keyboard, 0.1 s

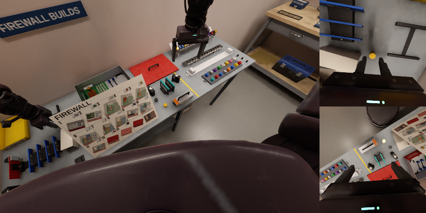R 122 326 441, 0 100 0, -99 0 -17, 110. L -596 595 221, 0 100 0, -61 0 80, 36. Base. Camera 665, 0 87 49, 100 0 0

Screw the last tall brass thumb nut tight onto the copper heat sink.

L> f1
